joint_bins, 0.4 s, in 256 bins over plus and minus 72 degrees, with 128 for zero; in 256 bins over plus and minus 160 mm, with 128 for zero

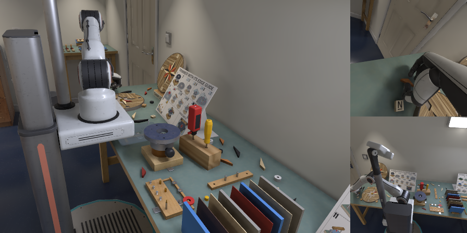R joints -80 54 81 -78 36 94, 287 724 827, 8 5 -100, 83 55 9, 11, tips 24 43 155, 25 90 157, 9 62 105, -14 57 93, -30 56 85. Torso joints 574. Base. Camera -112 -1015 1434, 43 80 -41, 89 -45 4

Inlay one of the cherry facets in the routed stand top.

128 128 128 128 128 128 3 128 134 128 128 122 128 128 128 128 128 128 128 128 128 128 128 128 128 128
